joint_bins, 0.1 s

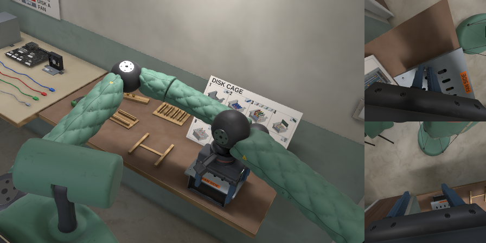R joints 133 59 -81 137 -40 102 -97, 361 -214 342, 0 0 -100, -4 100 0, 80. L joints 109 9 -101 93 108 -81 136, 702 -198 91, -1 1 -100, -81 58 1, 12. Torso joints 504. Base. Camera -243 -410 1034, 70 37 -61, 55 -82 13

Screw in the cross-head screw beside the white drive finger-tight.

128 128 128 128 128 128 128 185 128 128 128 128 128 128 128 20 128 128 128 128
